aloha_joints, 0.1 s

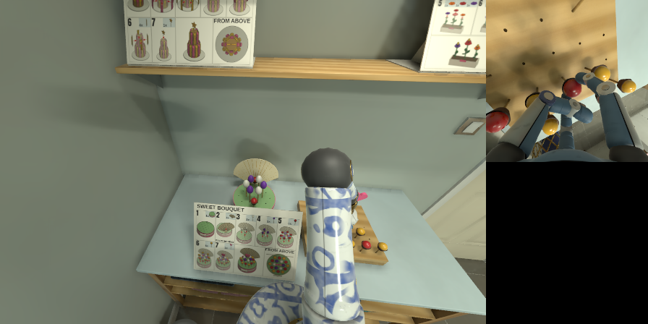R joints -11 42 -39 113 23 22 98, 486 -228 918, 10 -33 -94, -72 -67 16, 36, tips 0 28 103, 22 11 151, -22 11 151. Torso joints 594. Base. Camera 25 161 1628, 76 10 -64, 12 -99 0
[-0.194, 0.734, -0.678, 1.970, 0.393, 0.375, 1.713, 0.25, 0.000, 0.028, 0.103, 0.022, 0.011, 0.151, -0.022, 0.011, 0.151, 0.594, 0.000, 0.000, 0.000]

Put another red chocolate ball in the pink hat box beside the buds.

[-0.239, 0.681, -0.740, 1.962, 0.359, 0.448, 1.725, 0.15, 0.000, 0.029, 0.103, 0.017, 0.010, 0.150, -0.016, 0.010, 0.150, 0.594, 0.000, 0.000, 0.000]
